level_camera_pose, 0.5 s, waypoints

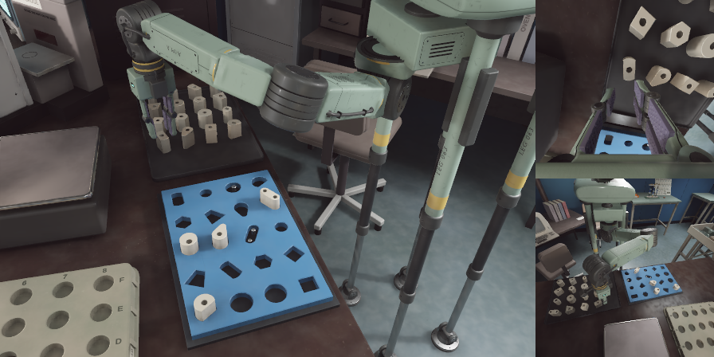R -247 571 876, 1 100 1, 84 -1 54, 30. Base. Camera 659, 0 64 77, 100 0 0
R438643469501600501584499554030 B500500500

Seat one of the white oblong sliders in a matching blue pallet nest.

R436647477500600501583499556030
